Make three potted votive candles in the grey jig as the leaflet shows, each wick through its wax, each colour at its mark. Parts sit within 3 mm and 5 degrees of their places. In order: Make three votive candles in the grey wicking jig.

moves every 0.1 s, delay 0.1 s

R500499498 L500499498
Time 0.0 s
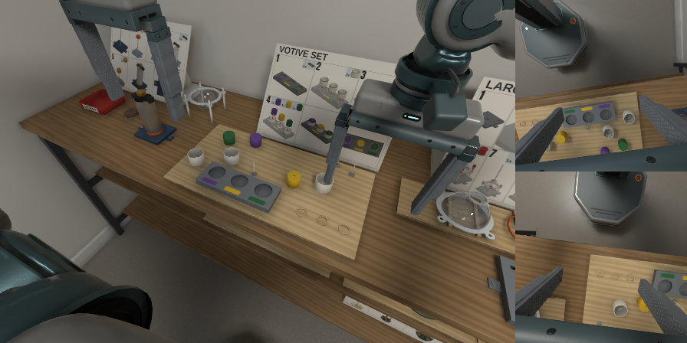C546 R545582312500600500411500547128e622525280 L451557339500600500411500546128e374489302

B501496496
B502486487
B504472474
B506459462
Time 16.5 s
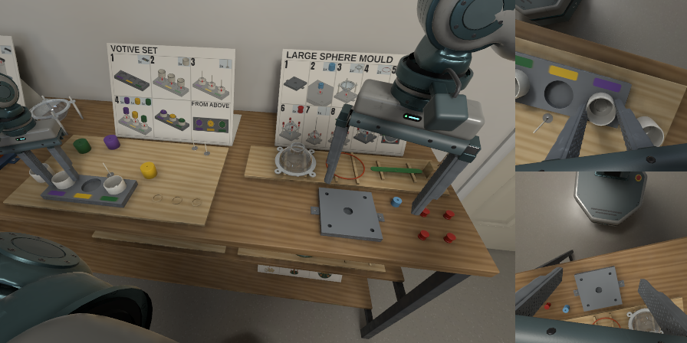C546 R545582312500600500411500546128e623525280 L364628361500600500404500471062e354514291

L501499498
hold
hold
hold
L500491499
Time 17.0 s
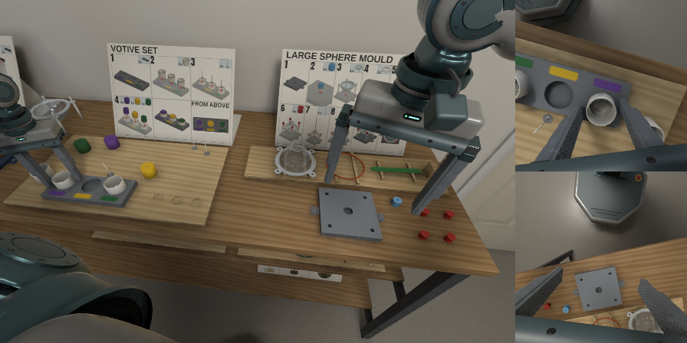C546 R545582312500600500411500547128e623525280 L364628361500600500404500471063e354513290

L499483499500499500500
L495470501501496500500
L489463504501493500500
L474470510500490500500
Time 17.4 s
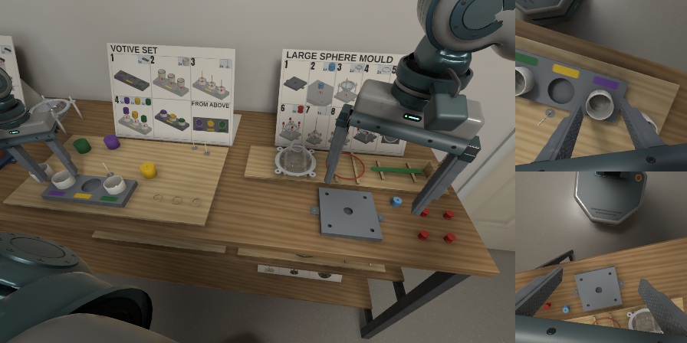C546 R545582312500600500411500546128e623525280 L361618362500600501406500465063e355510288

L460484516500489500500
L453497519500489500500
L454504518500490500500
L465508513500490501500
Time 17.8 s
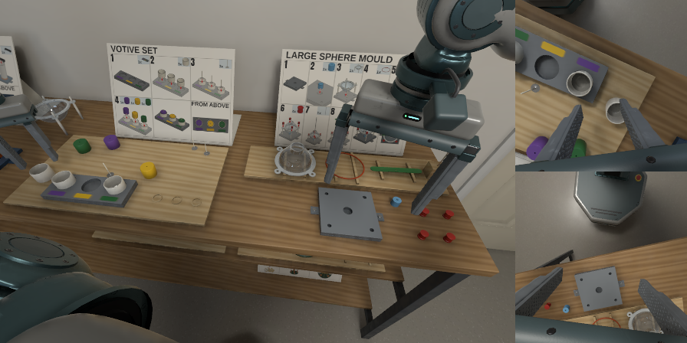C546 R545582312500600500411500546128e623525280 L346617368501600500412501453063e354514290

L477509508500490501500
L489507503
hold
hold
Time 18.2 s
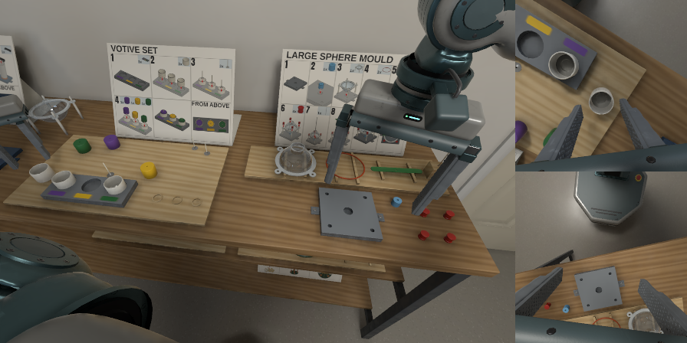C546 R545582312500600500411500546128e623525280 L341620370500600500415500447063e353518293

hold
L501504498
L501510498
L501518498
L500522499
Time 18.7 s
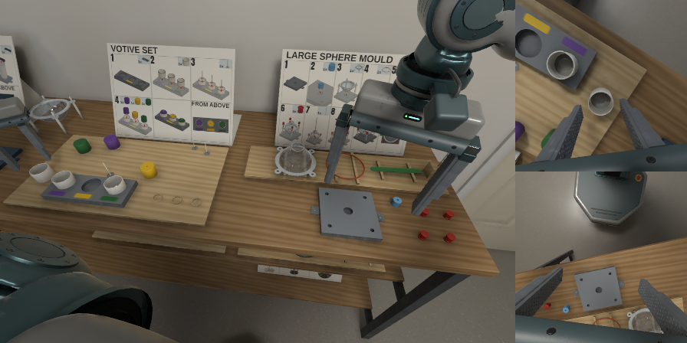C546 R545582312500600500411500547128e623525280 L341623370500600500415500447063e353519294

L500521499
L500516499
L500508499
hold
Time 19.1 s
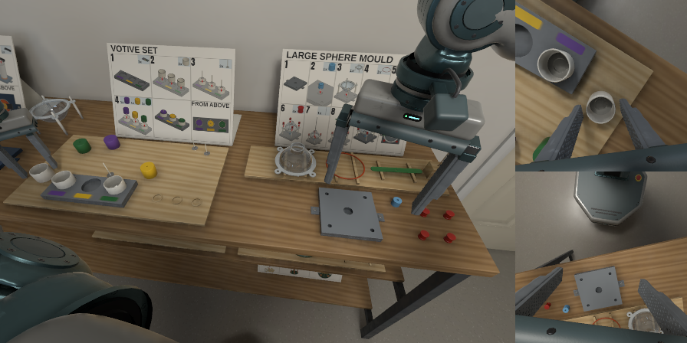C546 R545582312500600500411500546128e623525280 L341630370500600500415500447063e353522295

hold
L501499498500500500480
hold
hold
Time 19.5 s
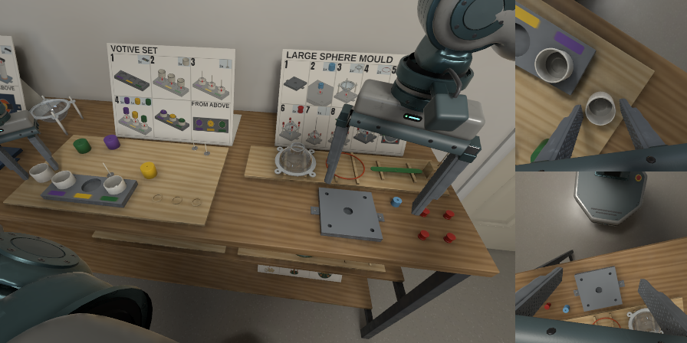C546 R545582312500600500411500547128e623525280 L341630370500600500415500447046e352522295

hold
hold
L500499499500500500495
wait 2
L501490498
L504480498
L515467495501503500500
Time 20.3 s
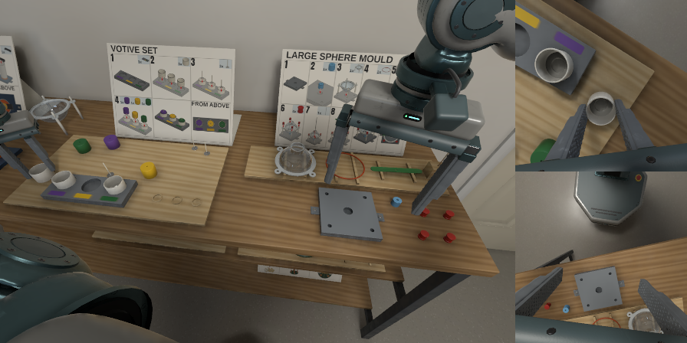C546 R545582312500600500411500546128e623525280 L341629370500600500415500447047e353521295

L528461491501507500500e506472488
L545467486500510500500
L556478482500511500500
L564490481499512499500
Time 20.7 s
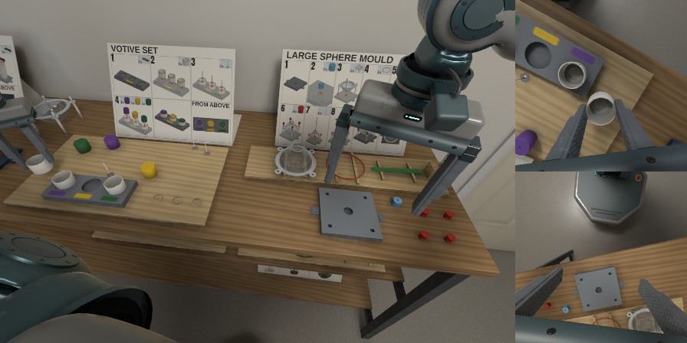C546 R545582312500600500411500547128e623525280 L352618367499600500411499454047e355511290

L565496481500512499500
L563501481499511499500
L557506482500511499500
L541513487500511499500
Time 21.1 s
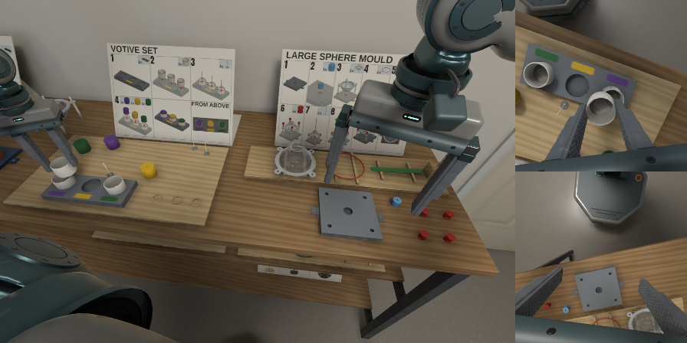C546 R545582312500600500411500546128e623525280 L374617361499600500406499467047e357506289

L523517492500511499500
L509514497
L502507498500504499500
hold
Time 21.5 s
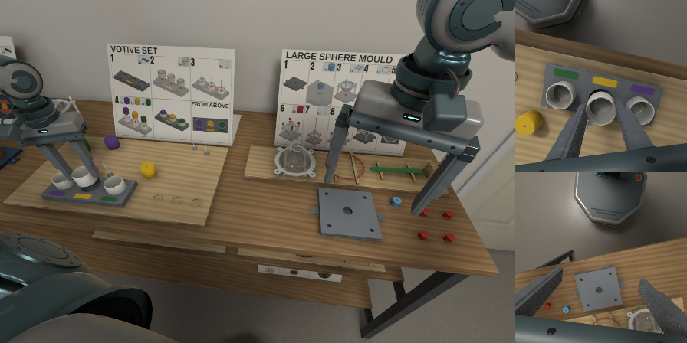C546 R545582312500600500411500547128e623525280 L383622359500600500402500478047e357509291

hold
hold
L500502499
L500507499
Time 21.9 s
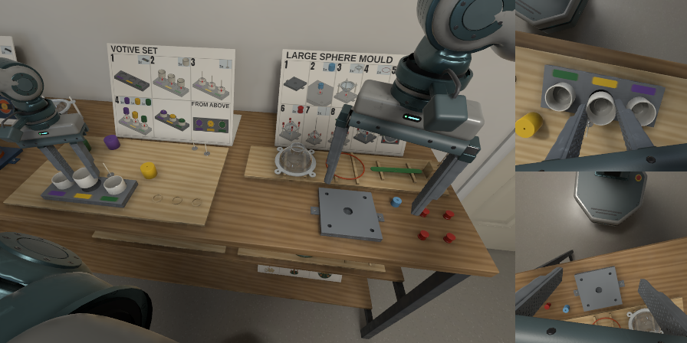C546 R545582312500600500411500546128e623525280 L383622359500600500402500479047e356509292

L500511499
L500512499
L500510499
L500508498
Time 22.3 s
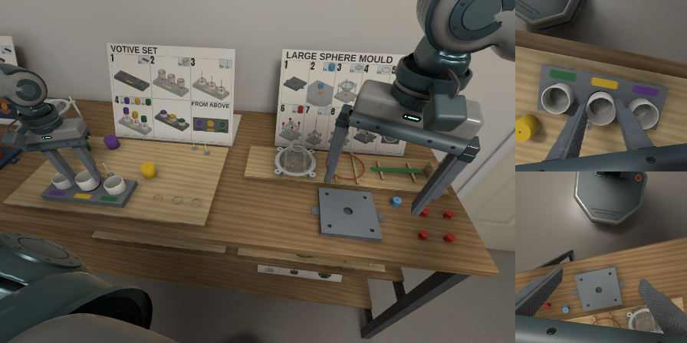C546 R545582312500600500411500546128e623525280 L382627359500600500402500479047e356511293

hold
L501502499500500501516
L501500499
hold
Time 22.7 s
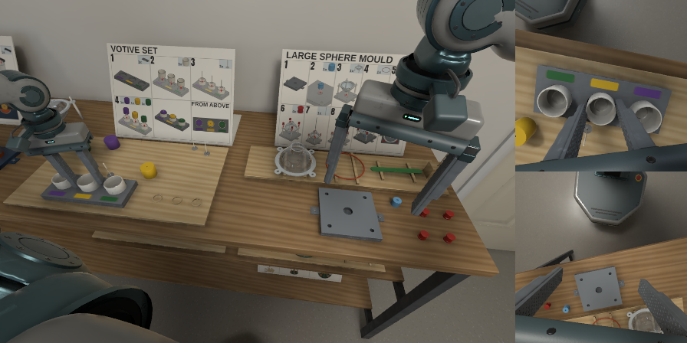C546 R545582312500600500411500546128e623525280 L382628359500600500402500479063e356512294

hold
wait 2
L500490499
L501481499
L505467501
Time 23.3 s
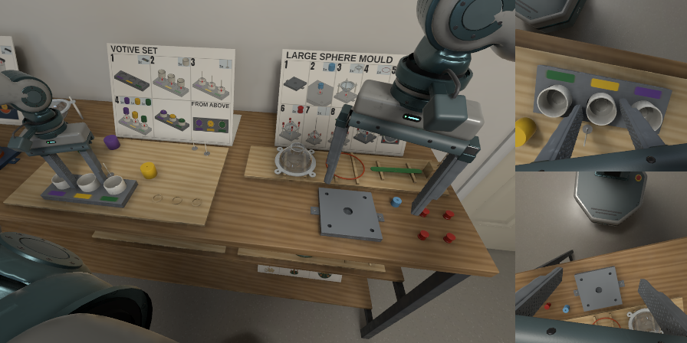C546 R545582312500600500411500547128e623525280 L382627359500600500402500479063e356511293

L513459504500501500460
L529467513e507495510
L543481521500502500500
L554495526
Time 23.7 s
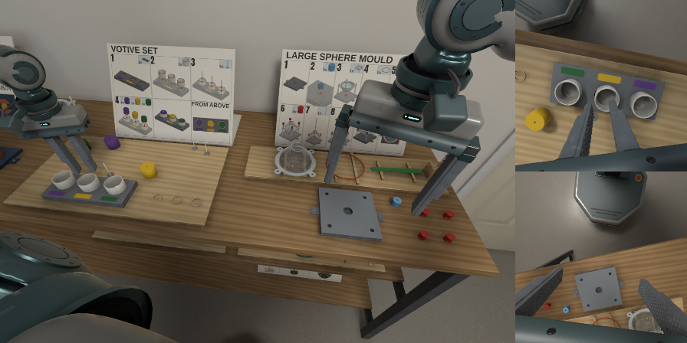C546 R545582312500600500411500546128e623525280 L389615362499600500402499480023e358508295

L556499528500502499500
L553500525e508529541
L548499522e511525539
L545498520501501500500e513524537
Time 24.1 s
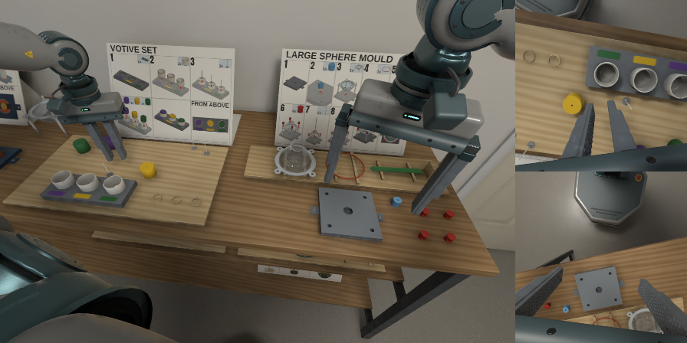C546 R545582312500600500411500547128e623525279 L410615372499600499402499482023e361517309

L542498519
L540498519501501499500e528494534
L543498521501501499500e540476536
L549498524501502499500e550471540
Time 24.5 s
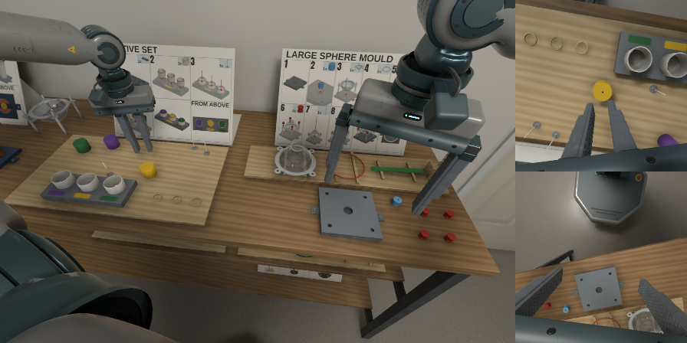C546 R545582312500600500411500546128e623525279 L422615379499600499402499483023e371516322

L555498526
L558499528501502499500
L557500527501502499500
L554503525501502499500
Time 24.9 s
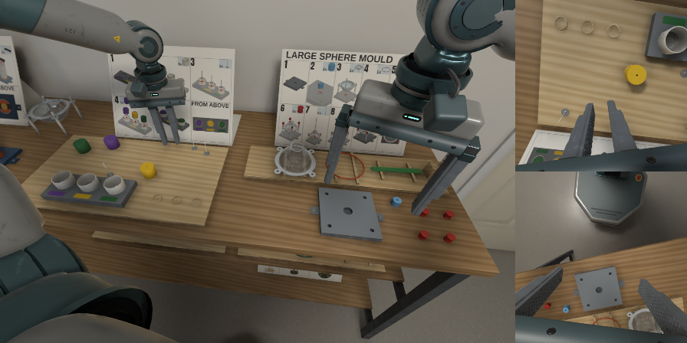C546 R545582312500600500411500547128e622525280 L441615388499600499401499485023e390509336

L545506521501502499500
L532509515
L519508508
L508505503501501499500
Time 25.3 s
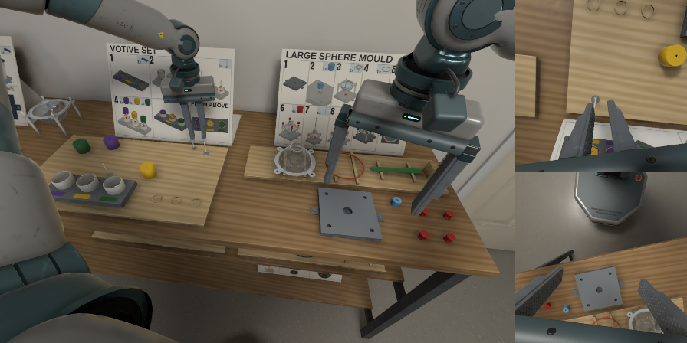C546 R544582312500600500411500547128e622525279 L455618395499600499401499486023e403509344

hold
hold
hold
hold
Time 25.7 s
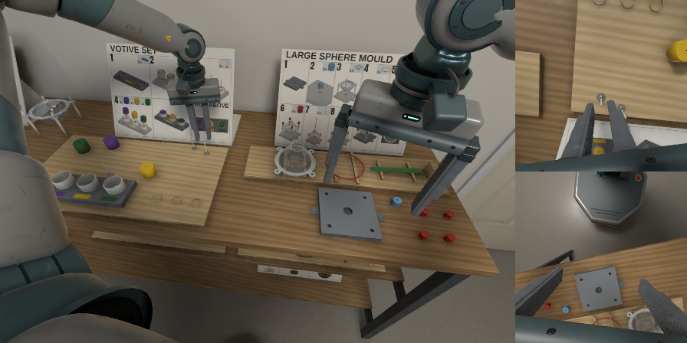C546 R544582312500600500411500546128e622525280 L457619396500600500401500487023e403509344

L500505499
L499512500
L499518499
L500517499
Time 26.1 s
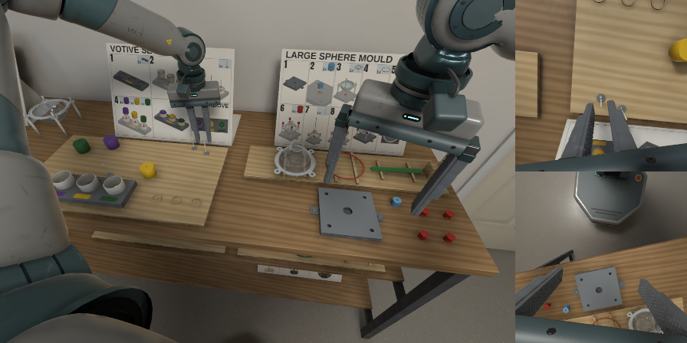C546 R545582312500600500411500547128e622525280 L456623396500600500401500487023e404511346

L500512499
hold
hold
L501498498500500500477
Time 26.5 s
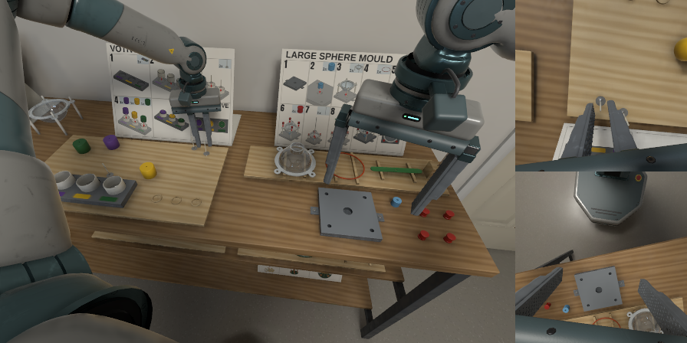C546 R544582312500600500411500546128e622525279 L456626396500600500401500487023e404512346

hold
hold
L500499499
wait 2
L500490498
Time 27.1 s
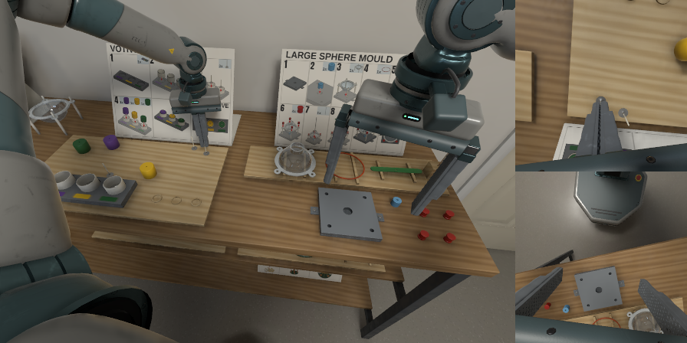C546 R545582312500600500411500547128e622525279 L456626396500600500401500487001e404512347

L498480497
L490467491
L479461482
L465467472
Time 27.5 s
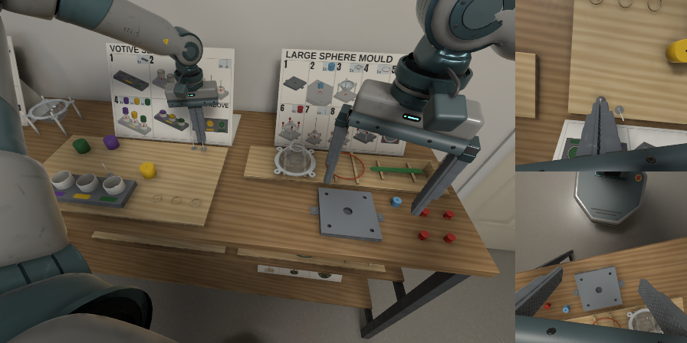C546 R544582312500600500411500547128e622525279 L453617394500600500401500487001e399508341

L454478465
L447490461
L447496460
L452499463e446528462
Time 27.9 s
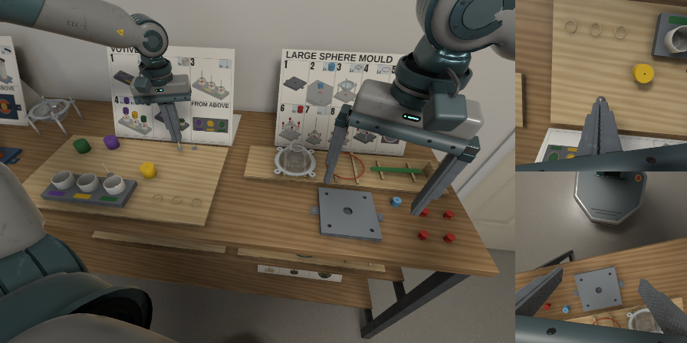C546 R545582312500600500411500546128e622525280 L436611382500600501401501487001e378510327

L458499467e453531465
L461500470e464518466
L462500471e479492466
L461499469e489472464
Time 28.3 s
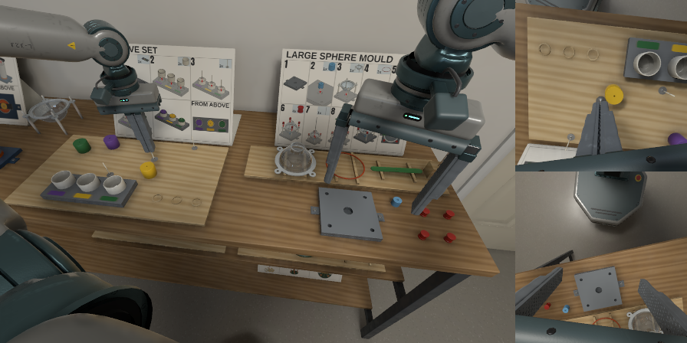C546 R545582312500600500411500546128e623525279 L422612371501600501401501487001e364517314

L458499468e492468462
L455500466e490474459
L458502468e491481463
L466504475
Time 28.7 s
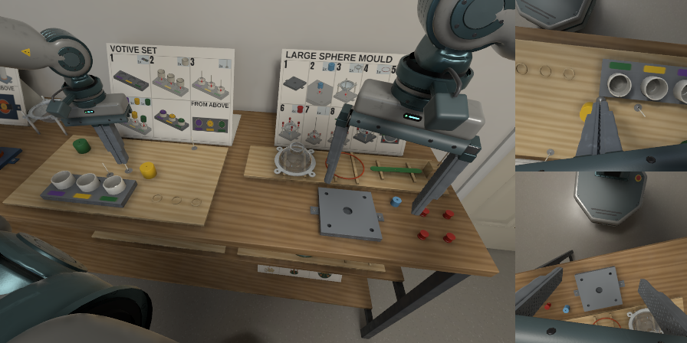C546 R545582312500600500411500546128e622525280 L407612361500600501401500487001e360507299

L478504483
L489503491
hold
hold
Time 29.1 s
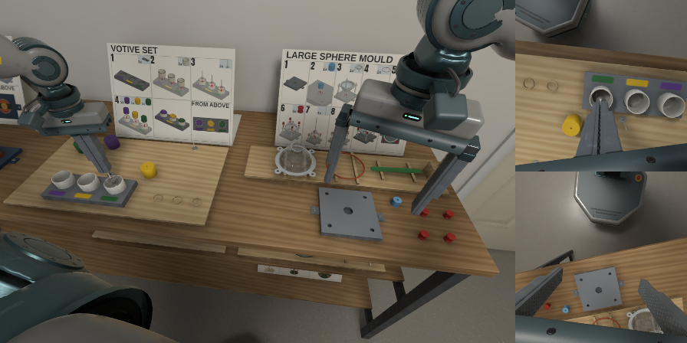C546 R545582312500600500411500546128e623525280 L401614356500600500401500487001e359505294

hold
hold
L501505499
L501512499
L501519499
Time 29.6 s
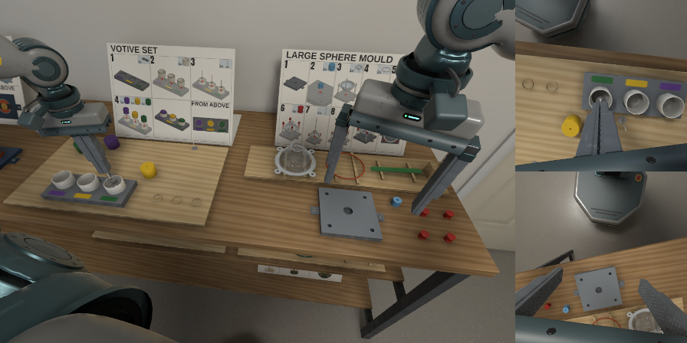C546 R545582312500600500411500547128e623525280 L401615357500600500401500487001e359506295

L500521499
L500517499
L500511499
hold
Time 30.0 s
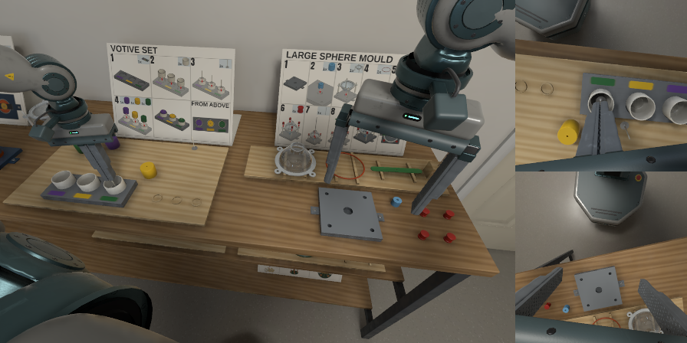C546 R545582312500600500411500546128e623525280 L401622356500600500401500487001e359509298

L500502498501500500521
hold
hold
hold
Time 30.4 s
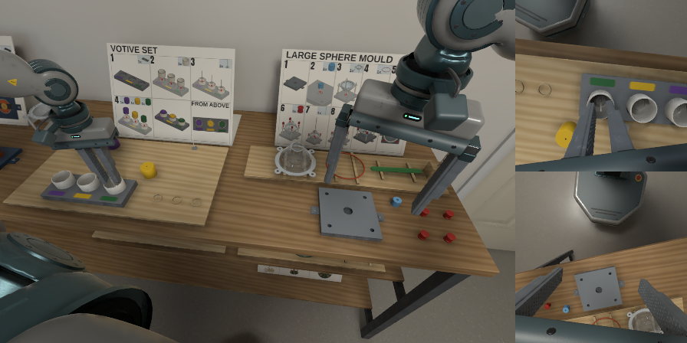C546 R545582312500600500411500547128e623525280 L401623356500600500401500487022e359510298

L501498499
hold
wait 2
L500490498
L501480500
